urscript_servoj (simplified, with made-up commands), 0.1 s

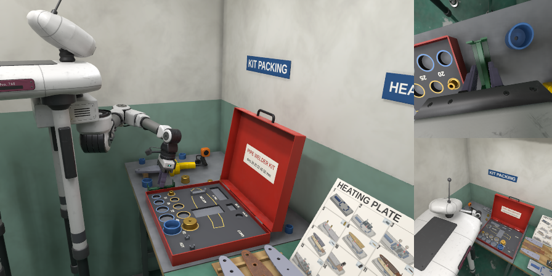R joints -63 93 96 140 79 90 115, 497 -25 45, -25 4 -97, 18 98 0, 25. Torso joints 585. Base. Camera -6 -1250 676, 49 82 -30, 86 -51 1
servoj([-1.1011, 1.6227, 1.6738, 2.4354, 1.3824, 1.5693, 1.9998])
rq_move(197)
set_torso([0.585])
set_base([0.000, 0.000, 0.0000])

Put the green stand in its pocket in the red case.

servoj([-1.0975, 1.6093, 1.7096, 2.4320, 1.4186, 1.5560, 2.0004])
set_base([0.000, 0.000, 0.0001])
